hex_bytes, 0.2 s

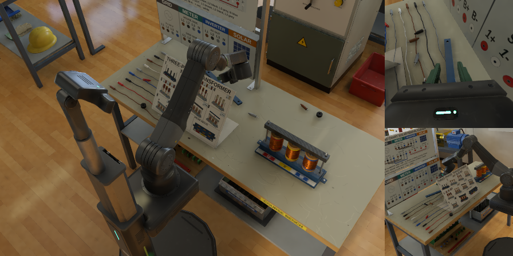R 89 1353 1455, -38 69 62, 85 0 52, 42. Base. Camera 1437, -4 77 63, 100 5 0

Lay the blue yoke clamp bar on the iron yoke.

7CA7FF8358008008009E7800800800
